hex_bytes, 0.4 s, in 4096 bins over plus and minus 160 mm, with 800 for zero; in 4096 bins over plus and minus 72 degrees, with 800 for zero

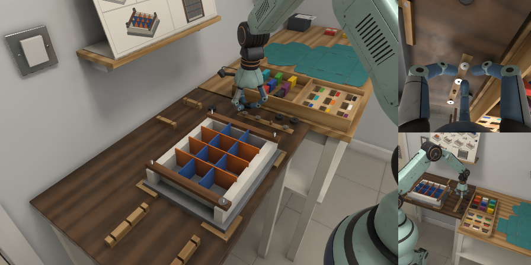R 153 513 809, 0 100 1, 73 -1 68, 28, tips 0 -22 133, 19 11 133, -19 11 133. Base. Camera 554, -1 61 79, 100 2 0

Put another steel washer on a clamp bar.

81480E81B800800800CDC800800800800800800800800800800800800
